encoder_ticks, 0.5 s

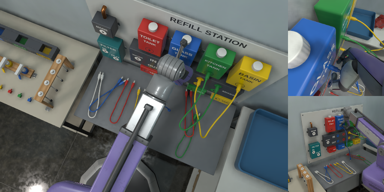R joints 15 108 98 -7 -86 98, 682 -170 1137, 51 37 -78, -14 -86 -50, 15, tips 17 24 104, 17 71 105, 6 36 86, -9 31 78, -18 32 69. Torso joints 667. Base. Camera 308 -129 2017, 25 6 -97, 23 -97 -1
2220,3273,98,1964,1073,3162,15,17,24,104,17,71,105,6,36,86,-9,31,78,-18,32,69,667,0,0,2048

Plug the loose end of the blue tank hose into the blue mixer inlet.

2180,3340,75,1829,995,3067,14,17,24,104,17,71,105,6,37,87,-9,31,78,-18,33,71,667,0,0,2048
